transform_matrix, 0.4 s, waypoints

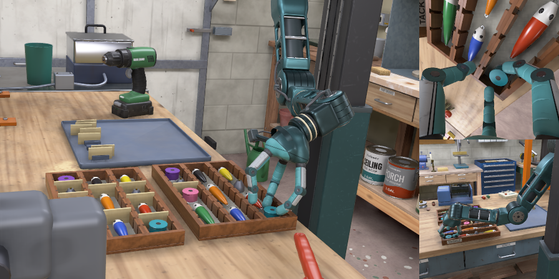R 223 514 46, 34 27 -90, -92 -11 -38, 49, tips 0 -33 153, 28 16 152, -28 16 152. Base. Camera 538 1486 490, -18 -94 -30, -98 16 8
matrix: 0.206 -0.917 0.341 0.223 -0.956 -0.113 0.272 0.514 -0.211 -0.382 -0.900 0.046; gripper: 0.049; thumb: 0.000 -0.033 0.153; index: 0.028 0.016 0.152; middle: -0.028 0.016 0.152
base: 0.000 0.000 0.000

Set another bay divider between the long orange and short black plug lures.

matrix: 0.201 -0.916 0.346 0.221 -0.957 -0.109 0.268 0.518 -0.208 -0.385 -0.899 0.048; index: 0.028 0.016 0.151
